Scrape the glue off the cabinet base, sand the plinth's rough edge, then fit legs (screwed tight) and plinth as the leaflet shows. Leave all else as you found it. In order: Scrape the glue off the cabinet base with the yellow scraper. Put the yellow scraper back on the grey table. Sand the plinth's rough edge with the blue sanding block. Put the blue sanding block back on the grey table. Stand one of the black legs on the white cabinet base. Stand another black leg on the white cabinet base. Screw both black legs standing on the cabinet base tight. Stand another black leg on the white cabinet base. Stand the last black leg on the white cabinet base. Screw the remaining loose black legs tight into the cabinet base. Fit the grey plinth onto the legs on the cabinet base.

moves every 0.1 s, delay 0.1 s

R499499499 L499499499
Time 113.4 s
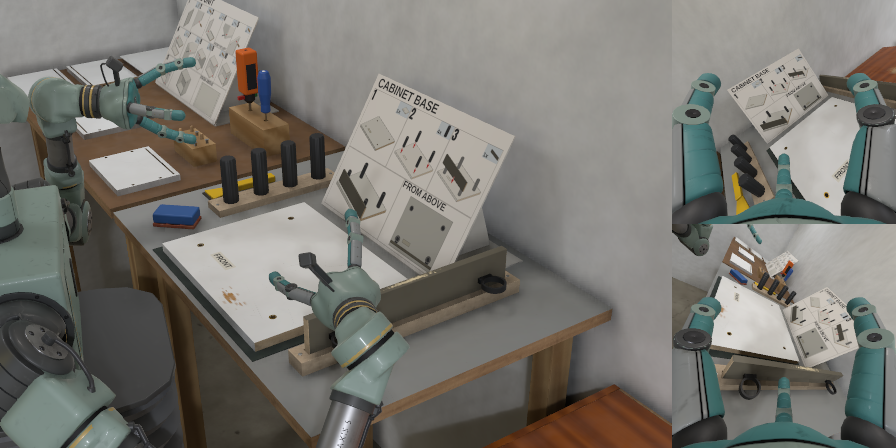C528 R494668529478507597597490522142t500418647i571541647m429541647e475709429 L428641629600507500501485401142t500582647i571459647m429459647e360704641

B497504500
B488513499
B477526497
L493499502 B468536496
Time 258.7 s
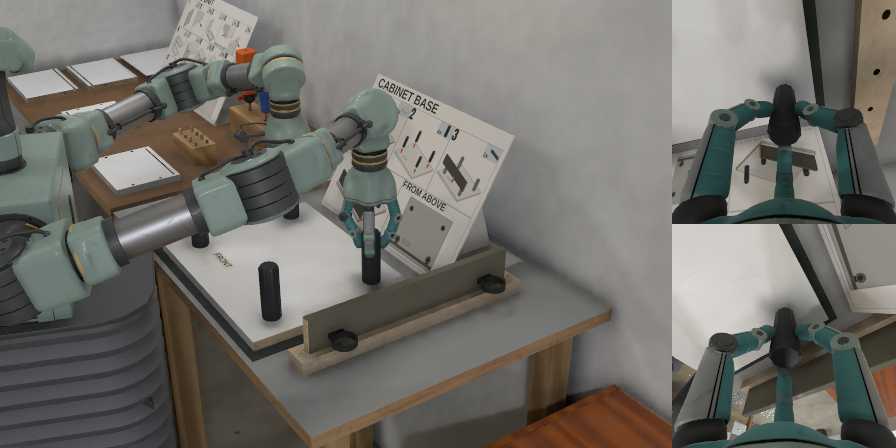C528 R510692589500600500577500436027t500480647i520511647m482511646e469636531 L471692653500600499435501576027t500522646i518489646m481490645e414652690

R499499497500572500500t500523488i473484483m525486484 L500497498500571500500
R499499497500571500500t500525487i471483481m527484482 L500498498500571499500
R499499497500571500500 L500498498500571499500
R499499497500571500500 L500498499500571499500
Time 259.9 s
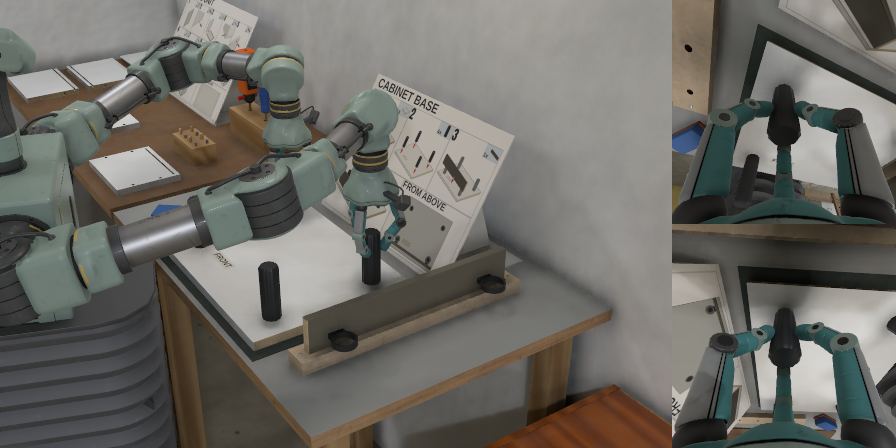C528 R511692589500600500400500502027t500480647i519512646m481510646e470641531 L471692653500600499598500481027t500522646i519489646m481489645e411640690

R497499497500571500500 L500498498501571499500t500485493i483514489m518511489
R497499497500571500500 L499498498500571499500
R497499498500571500500 L499498498500571499500t500483492i480515487m521513487
R497499498500571501500e500511507 L499498498500571500500t500480490i477517485m523515485
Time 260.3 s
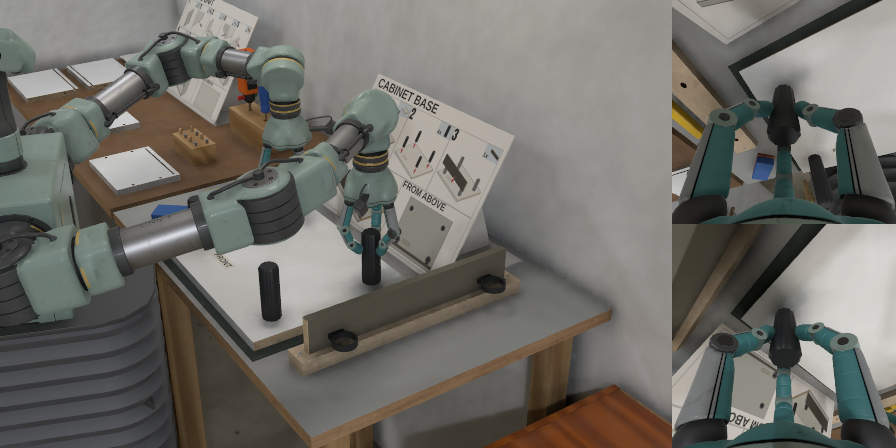C528 R511692589500600500434500575027t500480647i519512646m481510646e471643530 L471692653500600500553500415028t500522646i519489646m481489645e410637689

R497499498500571501500 L500498498500572500500i476517484m525515484
R497499498500571500500 L500498498500572500500t500479490
R497499499500571500500 L499498498500571499500
R497499499500571500500 L499498498500571499500
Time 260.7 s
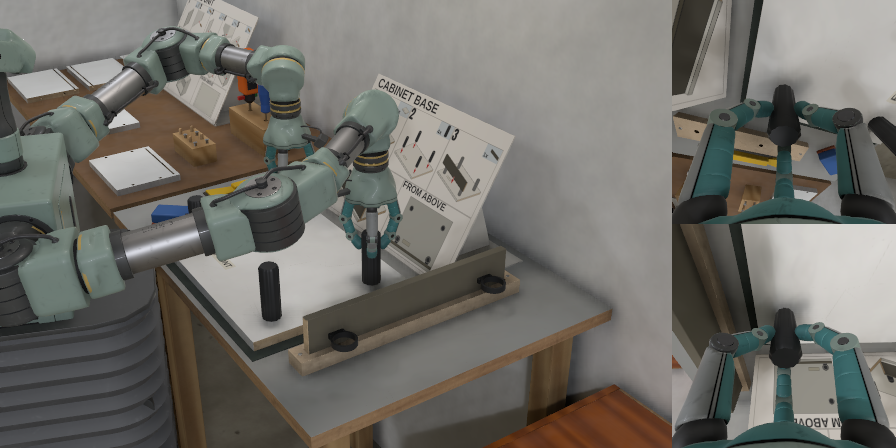C528 R510692589500600500510500600027t500480647i520512646m481511646e471646531 L471693653500600499473499404027t500522646i519489646m481490645e410634688

R498499499500571500500 L499498498500571499500
R498499499500560500500t500513494i485490492m515492492 L499498498500560500500t500489495i487510493m513508493
R498499499500540500500t500500501i499500500m501500500 L499498498500540500500t500499500i499500500m501500500
R498499498501520500500t500499500i501501500m499501500 L499498498500520500500t500501500i501499500m499499500
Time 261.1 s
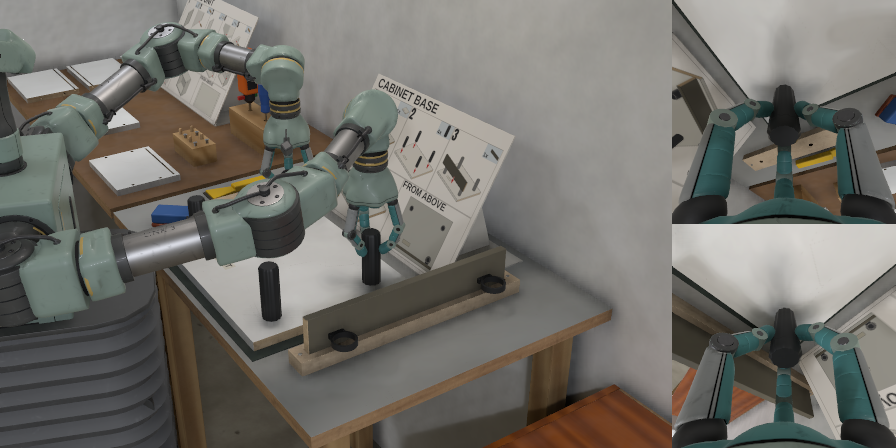C528 R510692589500600499578501562027t500480647i520512646m481511646e471649532 L471693653500600499412500452027t500522646i519489646m481490645e409632688

Rt500497500i502501500m498501500 Lt500503500i503499500m498499500
Rt500497499i502502500m497501500 Lt500503500i503499500m498498500
Rt500491500i506503500m493503500 Lt500506500i505498500m496497500
R499499499t500492500i506503500m493503500 Li505498500m496496500
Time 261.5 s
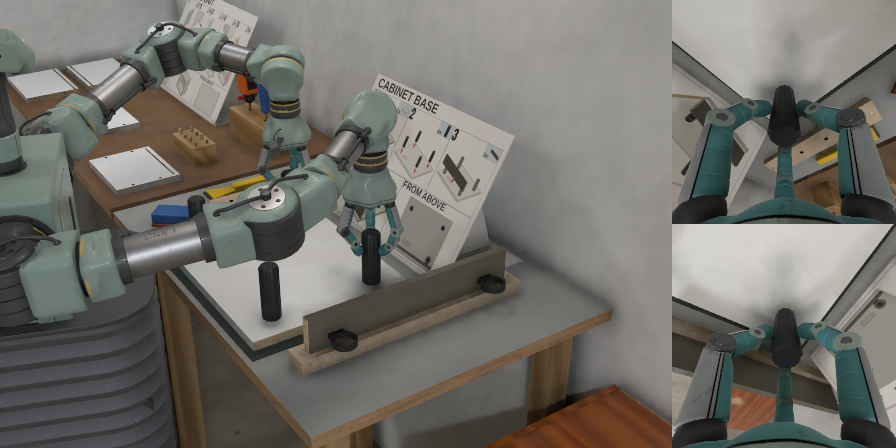C528 R510692589500600500588500547034t500477647i523513647m479513647e472650531 L471692653500600499405500468034t500525646i521487646m477488646e409631688

Ri503501500m496502500 L499498499t500504500
Li503499500
hold
hold
R499498499
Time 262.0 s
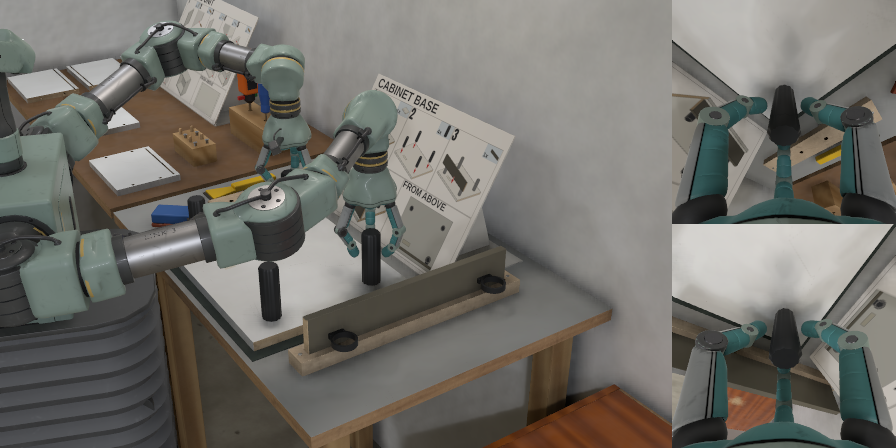C528 R510692589500600500588500548046t500469647i527516647m473516647e472650532 L471692653500600499405500468045t500530646i527485646m473485646e409631688

hold
hold
hold
R499499498500478500500e499501505 L499499499500478500500
R499499498500457500500 L499499499500455500500
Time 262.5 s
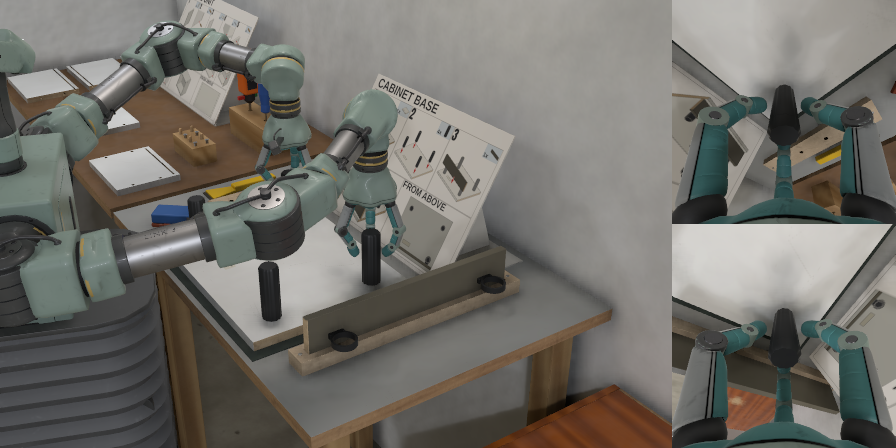C528 R510692589500600500588500548046t500469647i527516647m473516647e472649532 L471692653500600499406500467045t500530646i527485646m473485646e409631688

R499499498500439500500 L499499499500436500500
R499498499500434500500 L499498499500431500500
R499498499500433500500 L499498499500429501500
R499498499500433500500 L499498499500429501500
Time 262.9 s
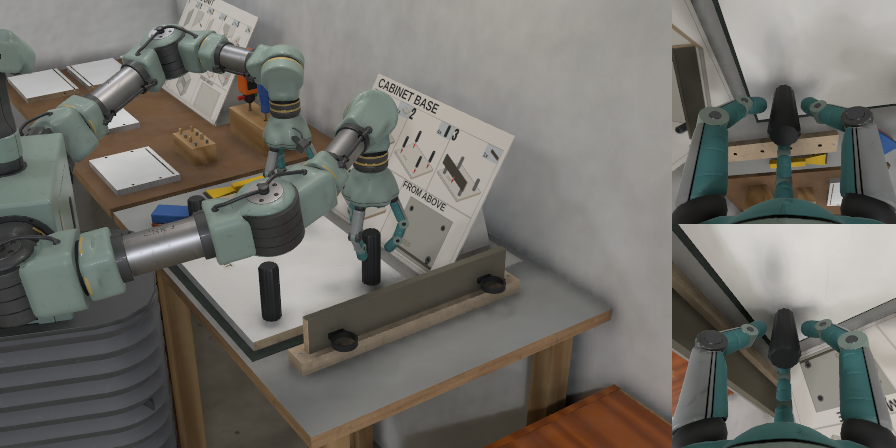C528 R510692589499600500539500592046t500469647i527516647m473516647e471648532 L471692653501600499448499414045t500530646i527485646m473485646e410633688

R499499498501433500500 L499498499500429501500
R499498498501433500500 L499499498500429500500
R498498498501433500500 L499499499500429500500
R498499499500433500500 L499498498500429500500
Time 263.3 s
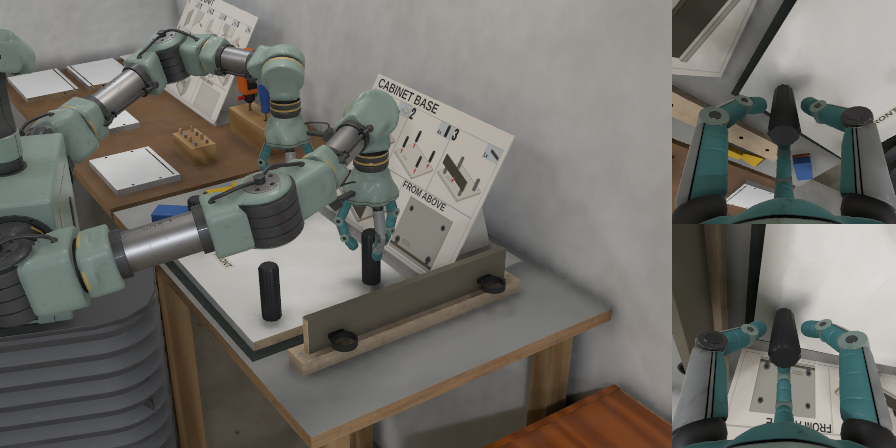C528 R510692589499600500464500593046t500469647i527516647m473516647e471645531 L471692653500600499528499404045t500530646i527485646m473485646e410635689

R498499499500433499500 L499498499500430500500
R499499499500433500500 L499498499500430501500
R499499498500433500500 L499499499500429500500
R499498498500433500500e499499505 L499499498500429501500
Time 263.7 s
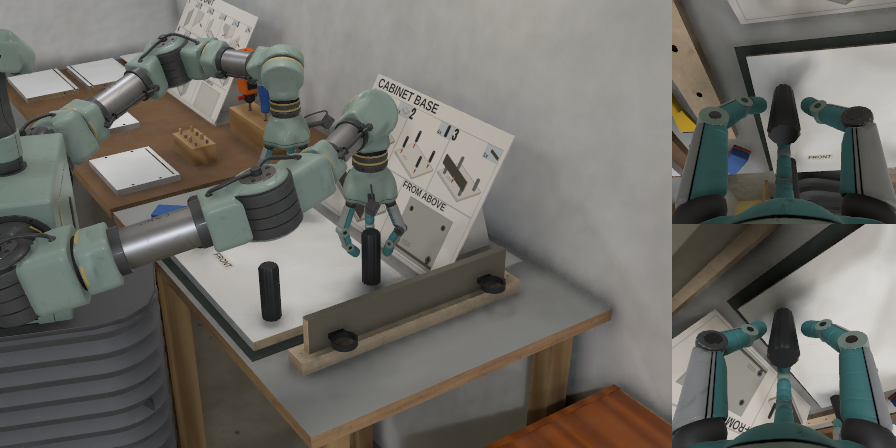C528 R510692589500600500409500541046t500469647i527516647m473516647e470642531 L471692653500600499589499454045t500530646i527485646m473485646e411638689

R498498498501433500500 L499499498500429500500
R498498498501433500500 L499498498500429501500e506515500
R499499498500433500500 L500498499500429500500
R499499499500432500500 L499498499500429501500
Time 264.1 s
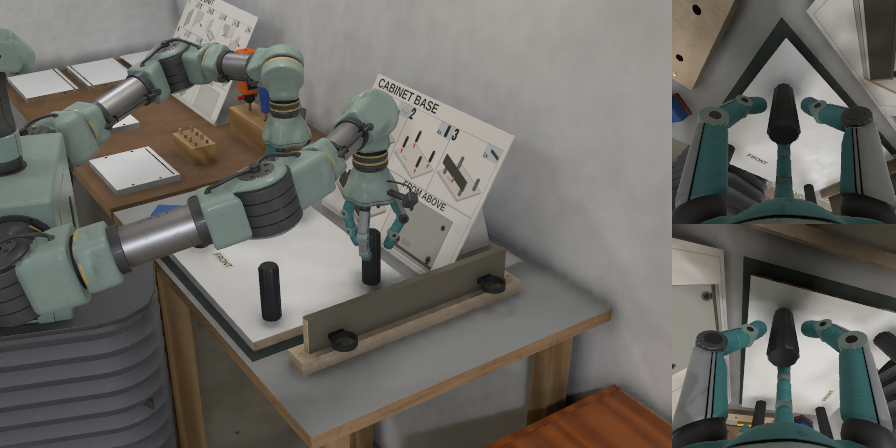C528 R510692589500600500406500465046t500469647i527516647m473516647e470641531 L471692653500600499594500534045t500530646i527485646m473485646e411641690

R499499499500432500500 L499498499500430500500
R498498499501433500500 L499498499500430500500
R499498498501433500500 L499499498500430500500
R498498498500433500500 L499498498500429501500
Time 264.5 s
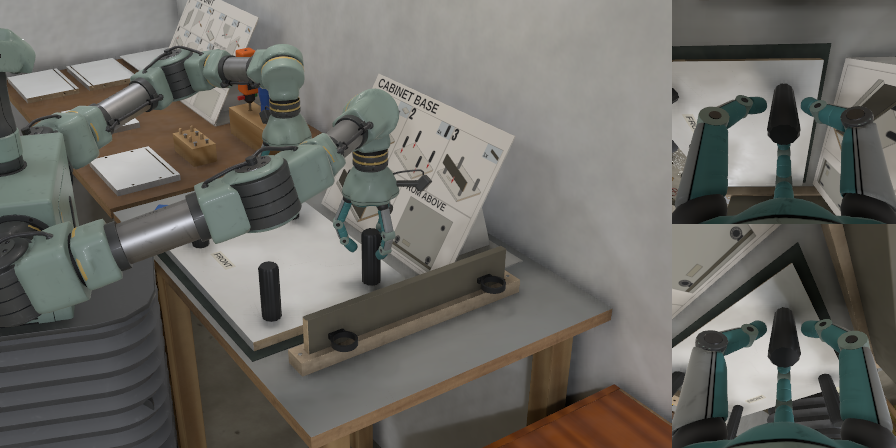C528 R510692589500600500458500409046t500469647i527515647m473516647e470638531 L471692653501600499540501592045t500530646i527485646m473485646e412646690

R499499498500433500500 L500499498500429501500
R499499499500433500500 L500498499500429501500
R499499498501433500500 L499499499500429500500
R499498498501432500500 L499498499500429500500
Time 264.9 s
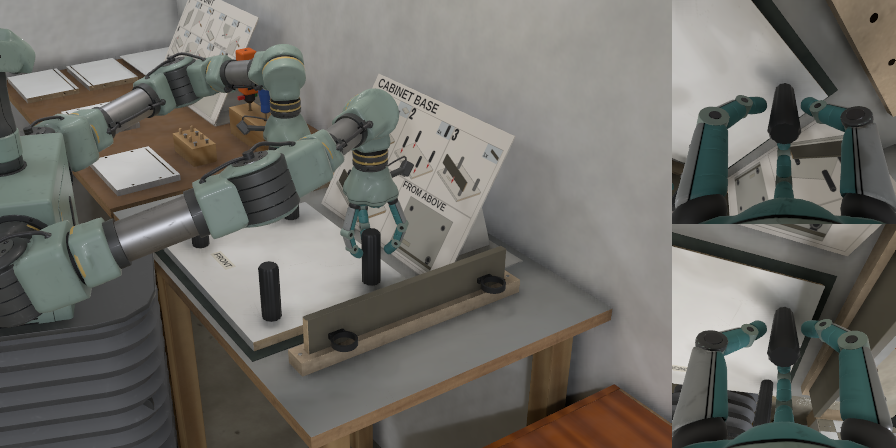C528 R510692589500600500534500406046t500469647i527516647m473516647e469636531 L472692653500600499460501591045t500530646i527485646m473485646e414650690

R498498498500433500500 L499498499500430500500
R498498498500433500500 L499499498500433500500t500497500i497501500m502502500
R498499499500433500500 L499499499500450500500t500489500i491505500m509505500
R499499499500436500500t500505500i496498500m504498500 L499500499500470500500t500489500i491505500
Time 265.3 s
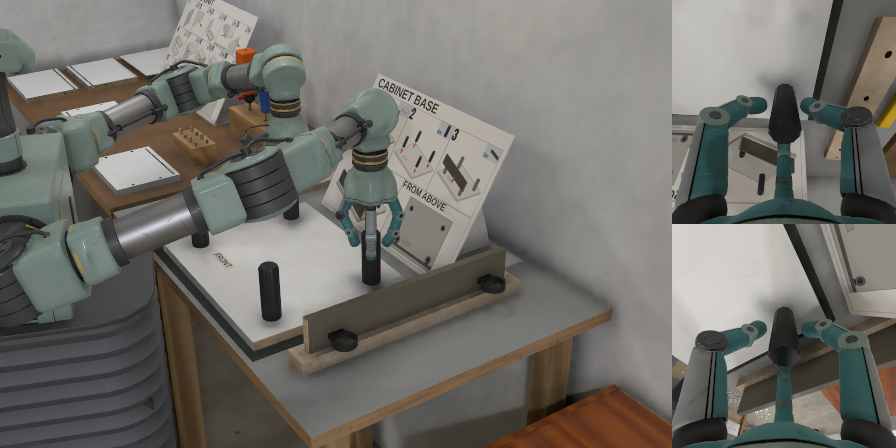C528 R510692589500600500590500457046t500469647i527515647m473516647e469635532 L472692653500600500406501535042t500529646i525485646m474485646e415654689

R499500499500452500500t500513500i489494500m511494500 Lt500489500i490506500m509505500
R499500498500472500500t500513500i489494500 Lt500498499i499501499m501501499
R499500498500488500500t500506500m508495500 Lt500490495i488507494m511508494
Rt500507496i492494495m508495495 Lt500481489i478513485m521514486
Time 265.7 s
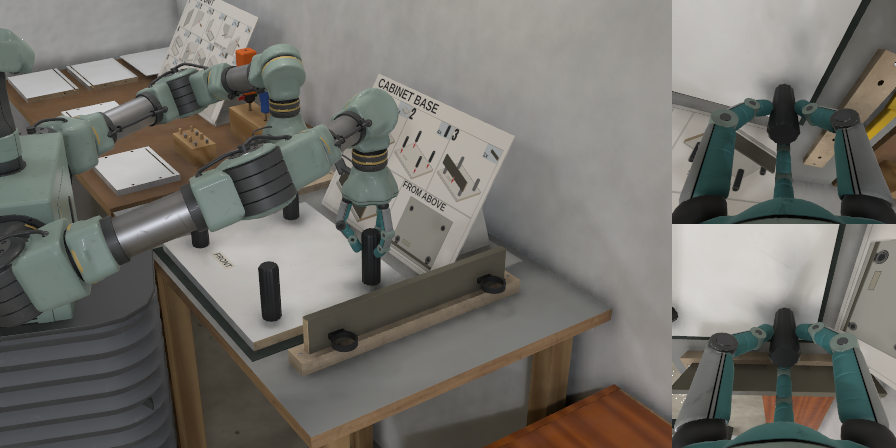C528 R510692589500600500600500508030t500478648i520512648m480512648e468634532 L471692653501600499402501518030t500523647i520488647m480488647e415656689

Rt500515491i481488488m519489488 Lt500477487i473515482m526516482
Rt500523487i473484481m527486482 Lt500478488m525516483
Ri473483482m527486483 Li475514484m524516484
Rt500523488m527486483
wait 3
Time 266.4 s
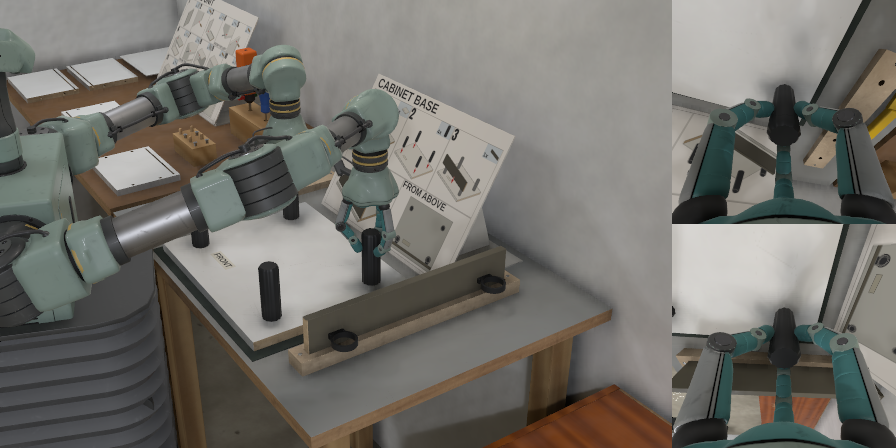C528 R510692589500600499600500509027t500479646i519512646m481510646e468634532 L471692653500600499402500518027t500522646i519489645m481489645e415656689

hold
R499498497501523500500e502506502 L500498498500523500500
R499498497501546500500 L500498498500546500500
R499498497500564500500 L500498499500564500500
R499498498500569500500 L499498499500570499500
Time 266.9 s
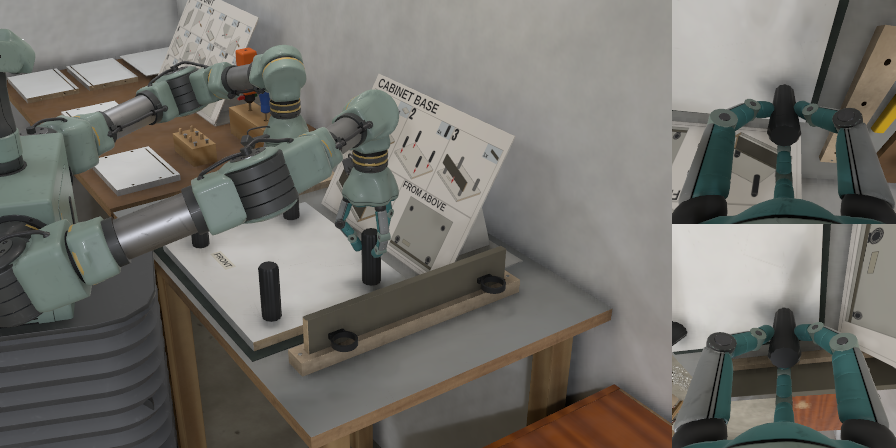C528 R510692589500600500598500480027t500479646i519511646m482511646e469635531 L471692653500600499411500546027t500522646i518489645m481489645e415655689

R499498498500571500500 L499498499500571499500
R499498498500571500500 L500498499500572499500
R499498498500571500500 L500498498500571499500
R499498498500571500500e501508503 L500498498500571499500
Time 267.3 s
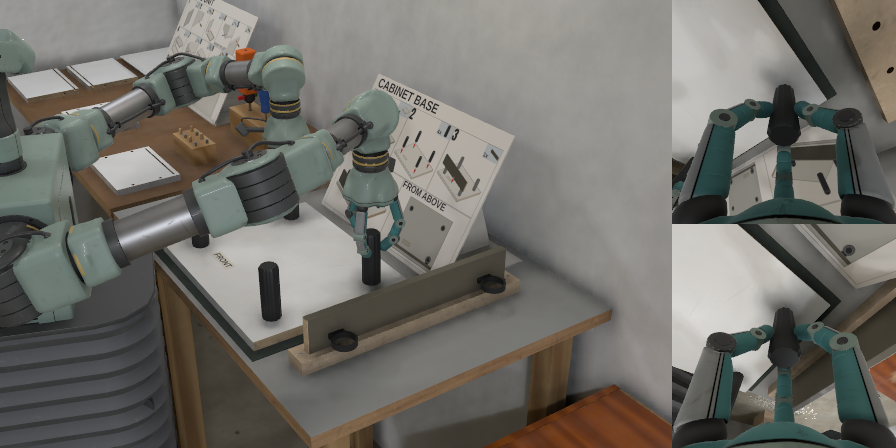C528 R510692589499600500553500415027t500479646i519511646m482511646e469636531 L471693653500600499473501596027t500522646i518489645m481489645e413650690

R499498497500572500500 L500498498500571499500
R499498497500572500500 L500498498501571499500
R499498497499571500500 L500498498501571499500
R499498497499571500500 L500498498501571499500
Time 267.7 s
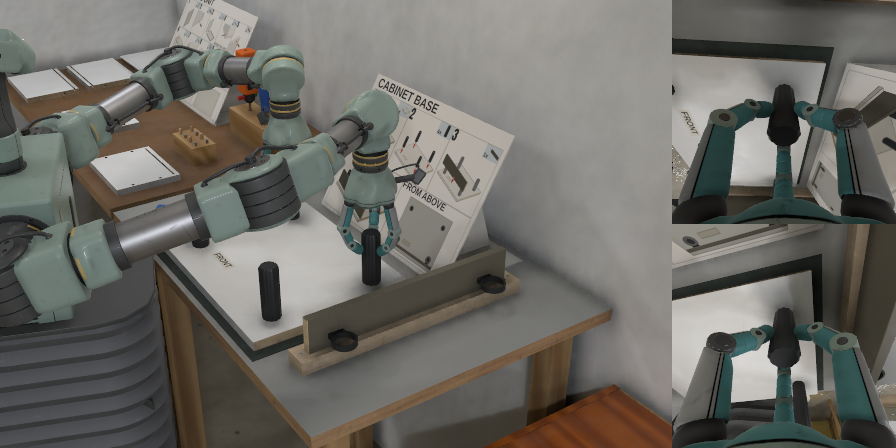C528 R510692589500600500473500404027t500479646i519511646m482511646e470638531 L471693653500600499552500585027t500521646i518489645m481489645e412646690

R499498498500571500500 L499498498500571500500
R498499498500571500500 L499498498500571500500
R498498497500571500500e502510504 L499498498500571500500
R498498497500571500500 L499498498500571499500
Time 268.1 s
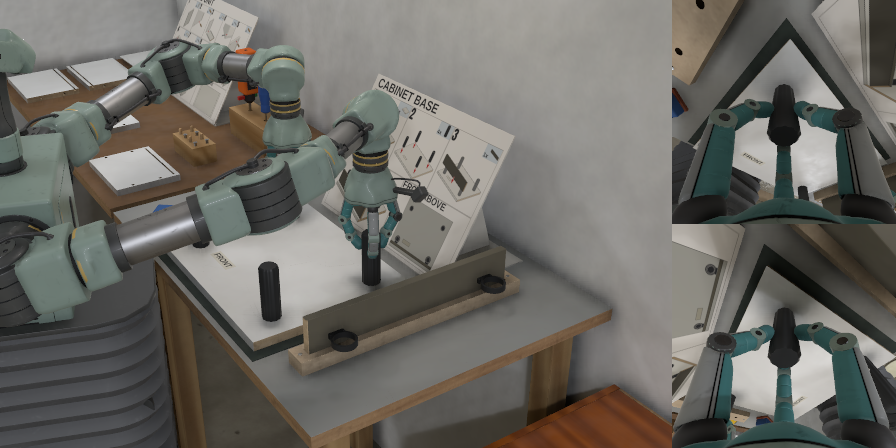C528 R510692589500600500411500454027t500479646i519511646m482511646e470639531 L471693653500600499598500520027t500521646i518489645m481489645e412642690

R498498497500572500500 L499498498500571499500
R498498497500572500500 L499498498500572499500
R498498498500571500500 L499498498500572500500i476516484m524516484
R498499498500571500500 L499498498500571500500
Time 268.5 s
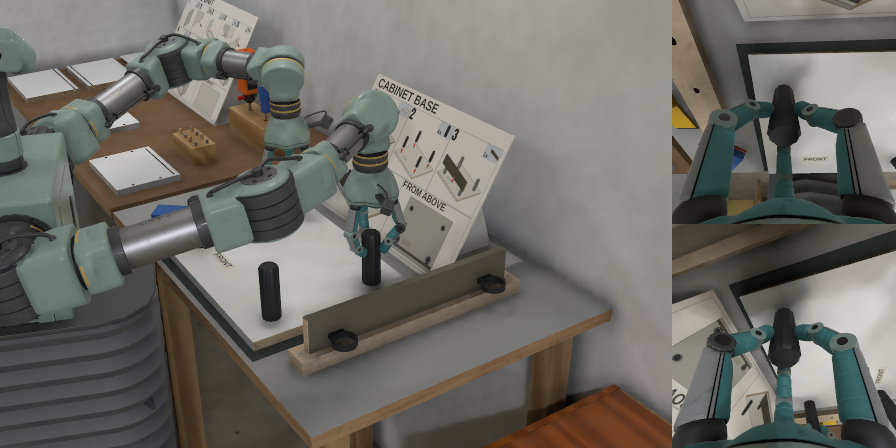C528 R510692589500600500406500534027t500479646i519511646m481511646e471642530 L472693653500600499581499442027t500521646i518489645m481489645e411638689

R498499498500571500500 L499498498500571499500
R498499498500571500500i473483481m526484483 L499498498500571499500
R498498498500571501500 L499498498500571499500
R498498498500571500500 L499498498501571500500
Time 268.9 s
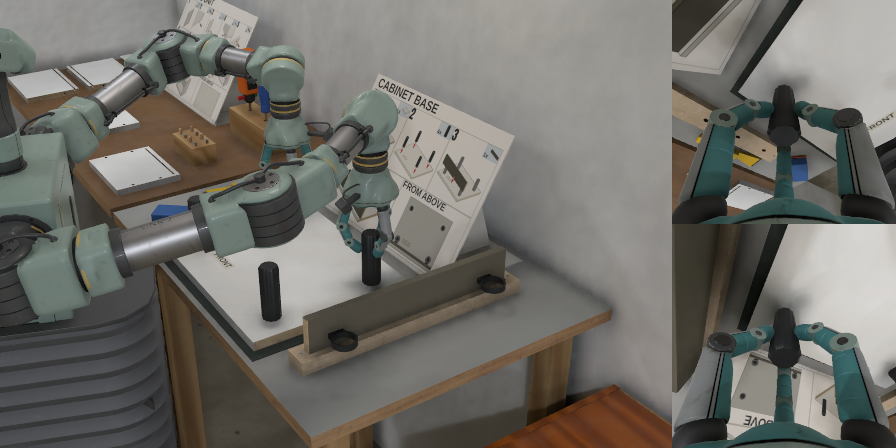C528 R510692589500600500461500592027t500479646i519511646m482511646e471644530 L472693653500600499512499401027t500521646i518489645m481489645e410635689

R498498498500571500500e500512507 L499498499500571500500
R498499498500571500500 L499498499500571500500
R498499498500571500500 L499498499500571499500
R498498498500568500500t500517492i479486487m520488488 L499498499500568499500t500483492i482513489m519513489
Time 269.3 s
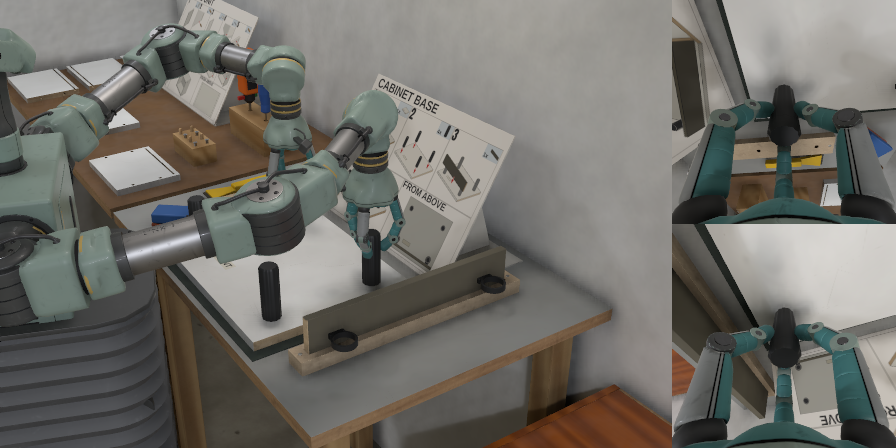C528 R510692589500600500541500591027t500479646i519511646m482511646e471647531 L472693653500600499436499423027t500522646i518489645m481489645e410633688

R498498498500551500500t500506498i492495497m507496497 L499498499500550499500t500494498i493504497m507504497
R498498498500530500500t500499500i500501500m499500500 L499498499500530500500t500501500i501500500m500499500
Rt500498500i501501500m498501500 Lt500502500i502499500m498499500
Rt500497500i502501500m497501500 Lt500503500i502498500m498498500
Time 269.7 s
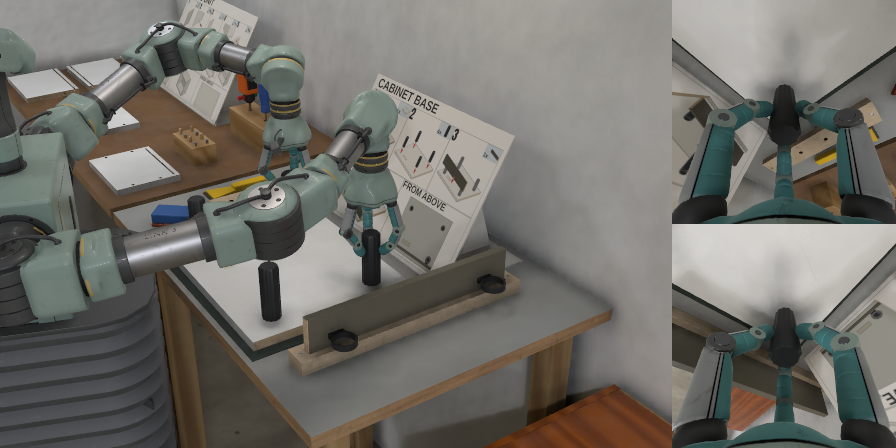C528 R510692589500600500583500556031t500477647i521512647m481513646e472649532 L472693653500600499405500468031t500524646i519488646m479488646e409631688

Rt500496500i503502500m497501500 Lt500503500i503498500m497498500
Rt500493500i505503499m494503500 Lt500505500i505497501m495497501
Ri504503500m495502500 Lt500505500i505498501
Ri503502500
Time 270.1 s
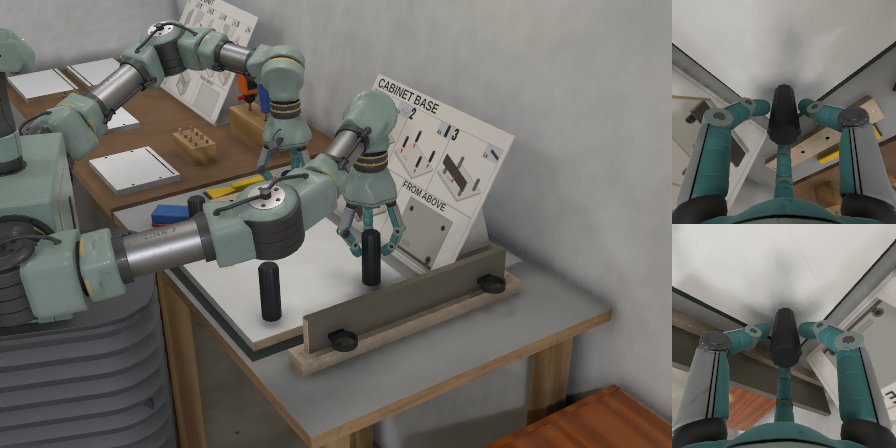C528 R510692589500600500583501555041t500472647i525514646m476515646e472649532 L471693653500600499405500470040t500528646i523486646m476486646e409631688

Li503499500
R499499499501488500500 L499499498500488500500
R499499499501466500500 L499499498500466500500
R499499498500446500500 L499498499500445500500
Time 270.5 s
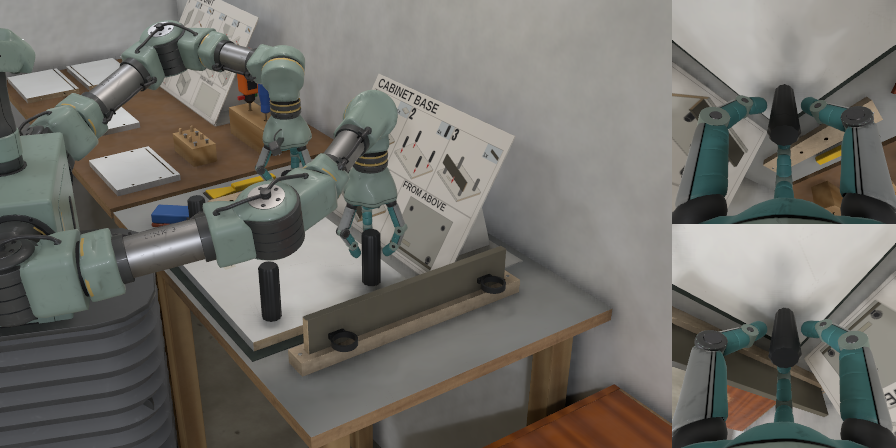C528 R510692589500600500580500560045t500469646i527516647m474515646e472649532 L472693653500600499407500464045t500531646i527484646m474485646e409631688

R499499498500434500500 L499498499500434500500
R499498498500431500500 L499498499500430500500
R499498499501429500500 L499499499500429501500
R499498499500429500500 L499499499500429501500
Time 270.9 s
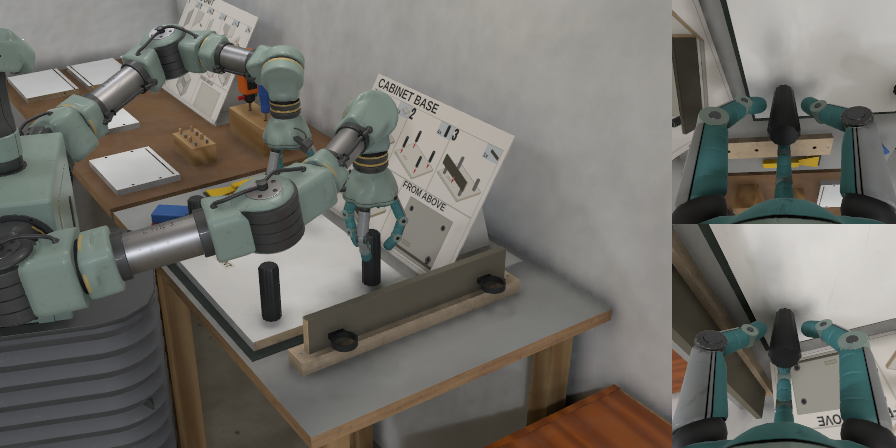C528 R510692589500600500518500598045t500469646i527516647m474515646e471647531 L471693653500600499456499410045t500531646i527484646m474485646e410633688

R499498498500429500500 L499498499500429500500
R498499498500429500500 L499498499500429500500
R498499499501429500500e499497503 L499498499500429500500
R498498499501429500500 L499498498500429500500
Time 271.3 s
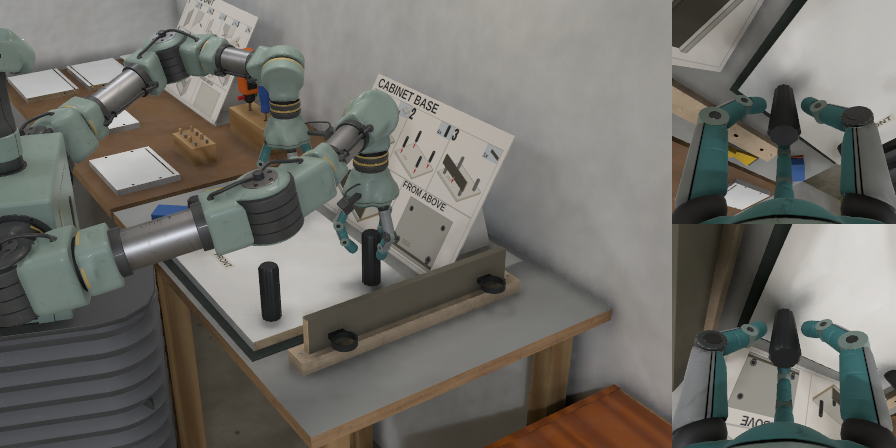C528 R510692589500600500440500580045t500469646i527516647m474515646e471643531 L472692653500600499536499407045t500531646i527484646m474485646e410635689

R499499499500429500500 L499499498500429500500
R499499498500430500500 L499499498500429501500
R498499498500429500500 L499498499500429501500
R498498498500429500500 L499498499500429501500
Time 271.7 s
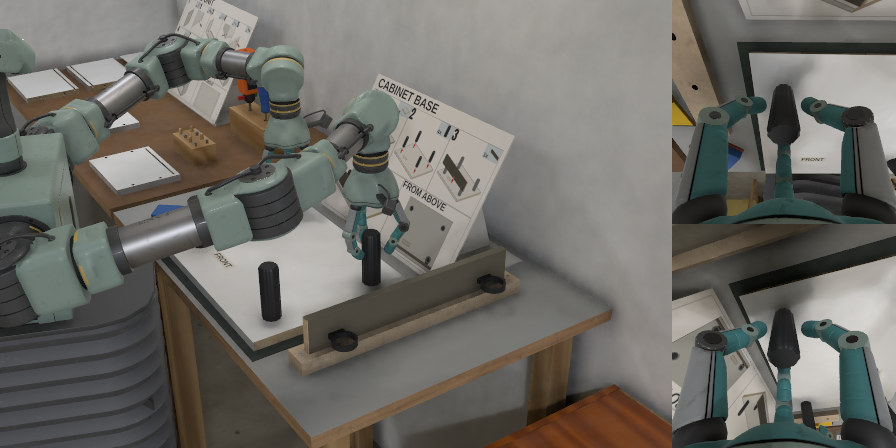C528 R510692589500600500401500511045t500469646i527516647m474515646e470641531 L471693653500600499593499463045t500531646i527484646m474485646e411638689

R499498498501429500500 L500498499500429500500
R499498498501429500500 L499499498500429500500e506515500
R499498499501429500500 L499499499500429500500
R498499499500429500500 L499499498500429501500
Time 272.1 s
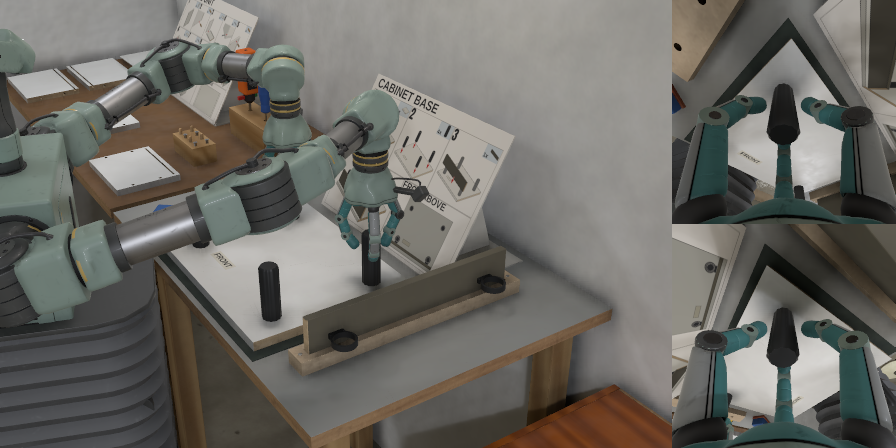C528 R510692589500600500424500435045t500469646i527516647m474515646e470639531 L472692653500600499590500543045t500531646i527484646m474485646e411642690

R498499499500430500500 L499498499500429500500
R498499499500430500500 L499498498500429500500
R499498498500429500500e499501505 L499498499500430500500
R499498498501429500500 L499498499500430501500
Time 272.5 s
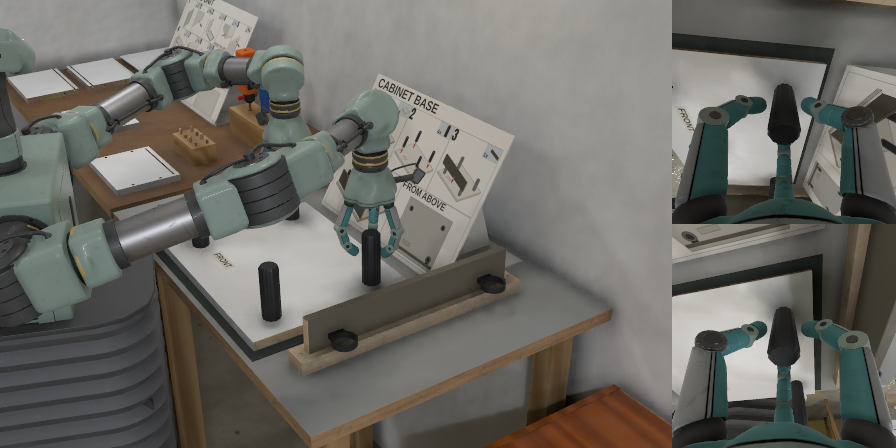C528 R510692589500600500496500400045t500469646i527516647m474515646e469637531 L471692653501600499530500595045t500531646i527484646m474485646e412646690

R499499498501429500500 L499498499500429501500
R499499498501429500500 L499499498500429501500
R499499498500429500500 L499499498500429500500
R499498498500429500500 L499499498500429500500
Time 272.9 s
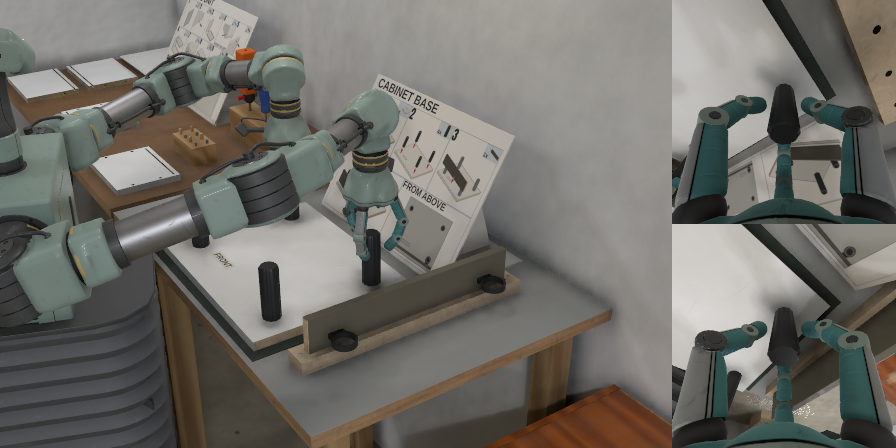C528 R510692589500600500571500429045t500469646i527516647m474515646e469636531 L471692653500600499451501587045t500531646i527484646m474485646e413650690

R498499499500429500500 L499498499500429500500
R499499499500440500500t500508500i493496500m507496500 L499499499500440500500t500492500i493504500m507504500
R498500499500460500500t500512500i490494500m510494500 L499499499500460500500t500489500i490506500m510506500
Rt500512500i489494500m510494500 L499499499500480500500t500489500i490506500m510506500
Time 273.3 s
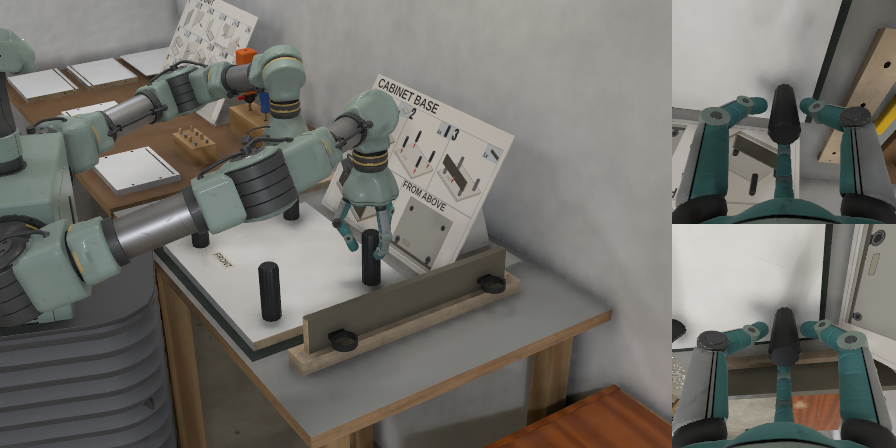C528 R510692589500600500600500498038t500473647i524514647m476514646e469635531 L471692653500600500404500529038t500527646i524486646m477487647e415654689

R498499498500493500500t500502499i497498499m502499499 Lt500495500i496503500m504502500
Rt500509495i488492493m512493493 Lt500494497i492504496m508505495
Rt500517490i478486485m523487485 L500500498t500487493i483510490m517511489
R499499498t500522488i473483481m527485482 Lt500481489i476513484m523515484
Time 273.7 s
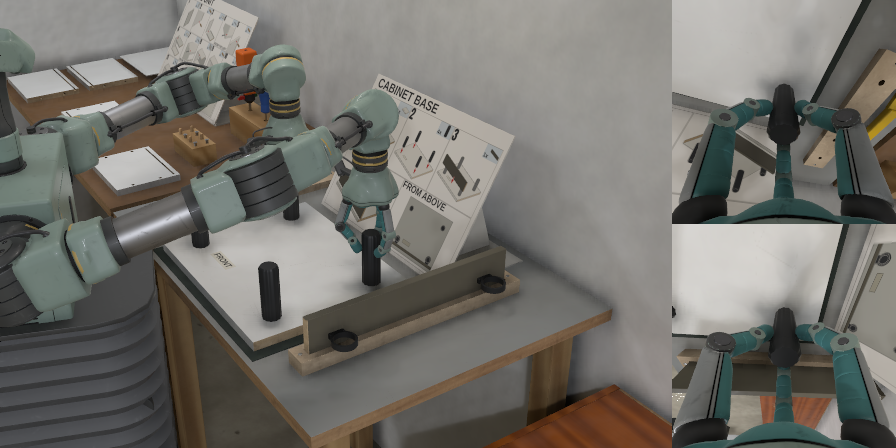C528 R510692589500600499600500509029t500478646i519512646m480511646e468634532 L471692653500600499402500518029t500523647i520489647m481488647e415655689

Ri474484483 Li477513486m522514486
R499498498501504500500 L499498498500504500500i478512487
R499498498501523500500 L499498498500523500500t500482491
R499498498500545500500m526486484 L499498498500545500500i479512487
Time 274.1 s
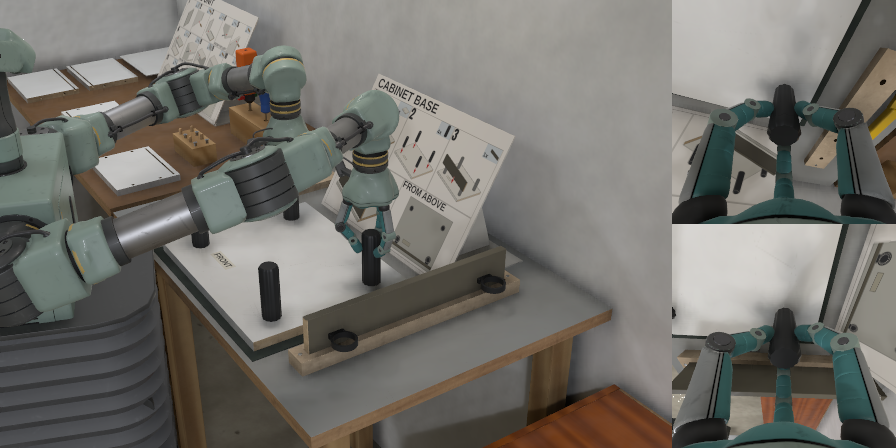C528 R510693589499600500600501506027t500479645i519511646m481511645e469635531 L472693653500600499402500520027t500522646i519489646m481490646e415655689

R499498498500562499500 L499498499500562499500
R499498498500569499500 L499498499500569499500t500480490i478514486m524514485
R499498498500571499500 L499498499500571499500i477515485m525514484
R499498498500571500500e501509503 L499498499501571500500
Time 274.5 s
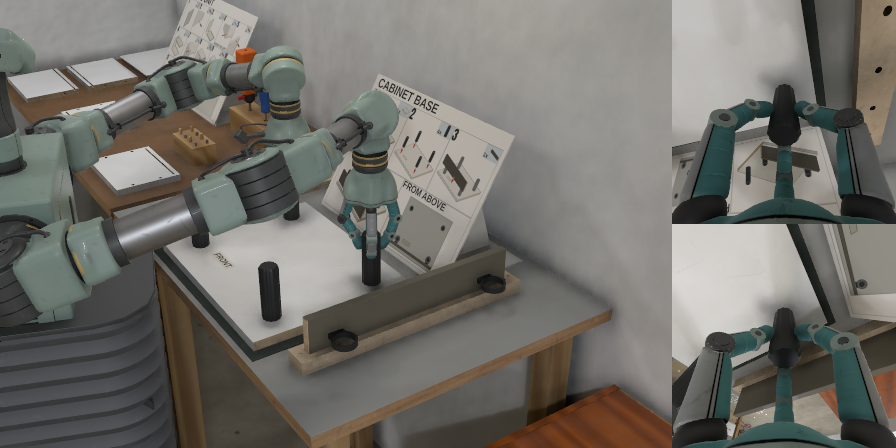C528 R510693589500600500582500442027t500479645i519511646m481511645e469635531 L471693653500600499437501578027t500522646i518489645m481490646e414652690

R499498498500571500500 L499498499501571500500t500479489i476515484m526515483
R499498498500571500500 L499498499500571500500
R499498497500572500500 L499498499500571499500
R499498497500572500500 L499498499500571499500
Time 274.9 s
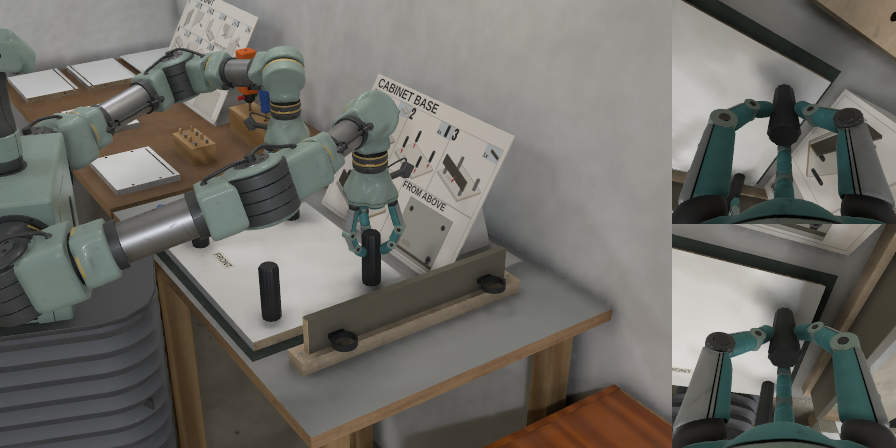C528 R510693589500600500513500401027t500479645i519511646m481511645e469637531 L471693653500600499514501599027t500522645i518489645m481490646e413647690

R499498497500571500500 L499498498500571499500
R499498497500571500500 L499498498500571500500
R499498497499571500500 L499498498500571500500
R498498497499571500500 L500498499500571499500
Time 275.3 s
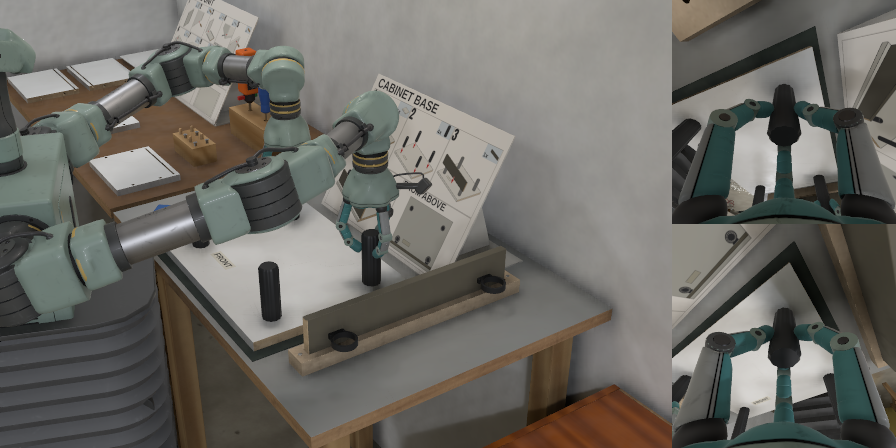C528 R510693589500600500436500423027t500479645i519511646m481511645e470638530 L471693653500600499582501557027t500522645i518489645m481490646e412643690

R498498497499571500500e501510506 L499498499500571499500
R498498497500571500500 L499498498500571499500
R498498497500572500500 L499498498501571499500i477516484
R498498497500572500500 L499498498501571499500
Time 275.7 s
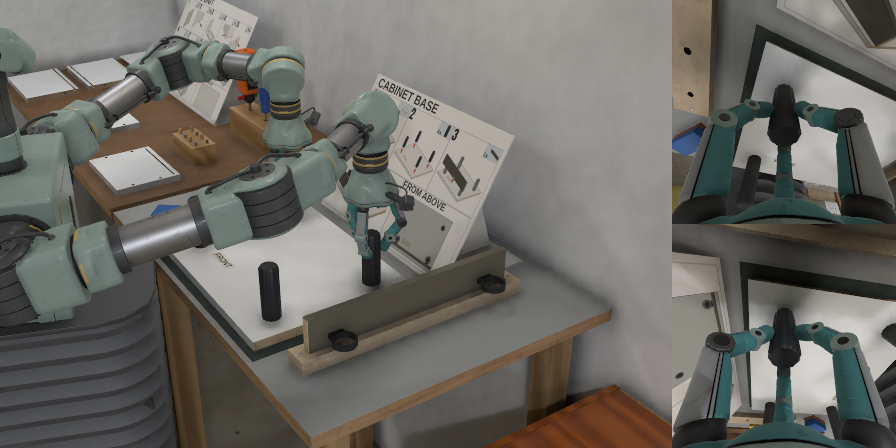C528 R510693589500600500400500494027t500479645i519511646m481511645e470641531 L471693653500600499598500479027t500522645i518488645m481490646e411640689

R498498498500572500500 L499498498500571499500
R498498498500571500500 L499498498500571500500
R498498498500571500500 L499498498500571500500
R498498498500571500500 L499498498500571499500
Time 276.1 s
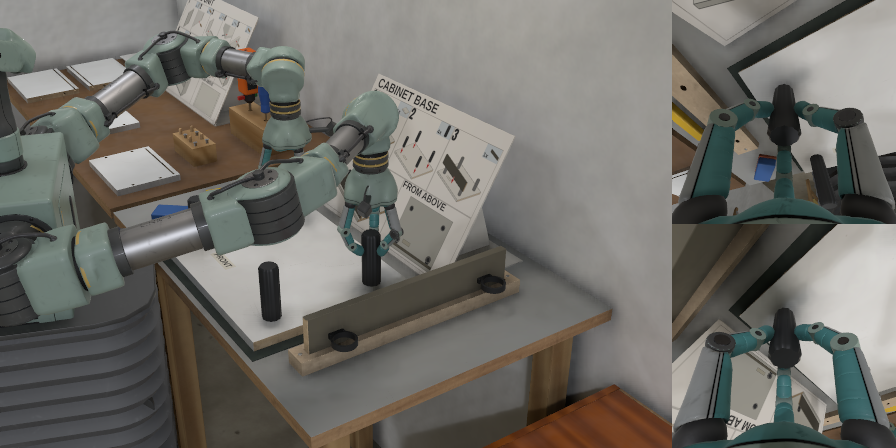C528 R511693589500600500428500570027t500479645i519511646m481511645e471643530 L471693653500600500551500414027t500522645i519489645m481490646e410637689

R498498498500571500500 L499498498500571499500
R498498498500571500500 L499498498500571499500
R498498498500571500500 L499498498500572500500
R498498498500571500500e499512505 L499498498500572500500
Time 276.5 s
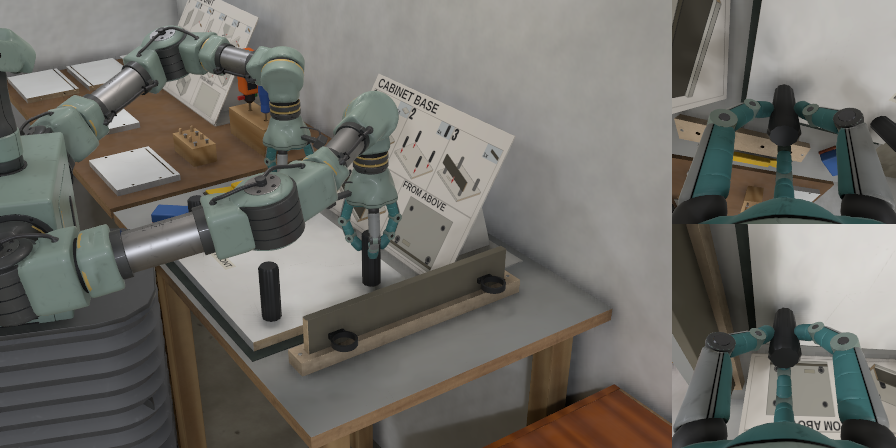C528 R510693589500600500502500600027t500479645i519511646m481511645e471645531 L471693653500600500472500404027t500522645i518489645m481490646e410634688

R498498498500571500500 L499498498500571500500
R498498498500568500500t500515493i479489488m519488489 L499498498500567500500t500484493i482513489m520512489
R498498498500550500500t500505498i492496497m507496497 L499498498500550500500t500494498i494505497m507504497
R498498498500530500500t500499500i501500500m499500500 L499498498500530500500t500501500i501500500m499500500
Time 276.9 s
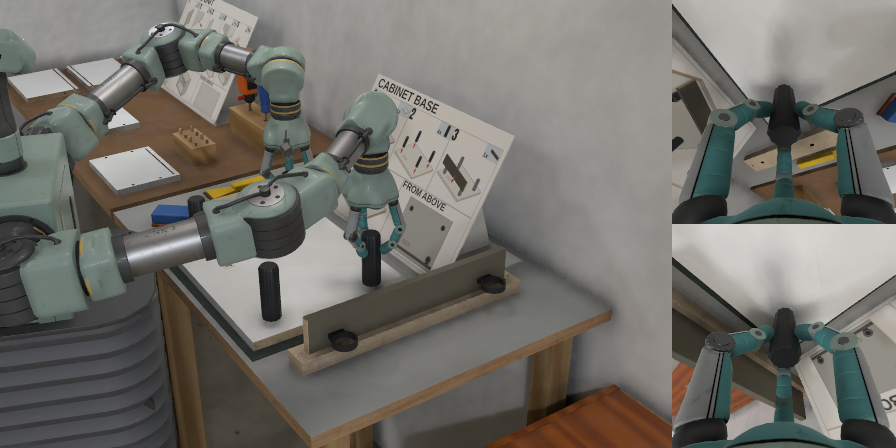C528 R510693589500600500573501568028t500479645i520511646m481511645e472649531 L472693653500600499411500454027t500522646i519489645m481490646e410632688

Rt500498500i501501500m498501500 Lt500502500i502499500m499499500
Rt500497500i502501500m497501500 L499498499500504500500t500503500i503499500m498498500
Rt500496500i502502500m497501500 Lt500504500i503498500m498498500
Rt500494500i505503499m495503500 Lt500505500i505498500m495496500
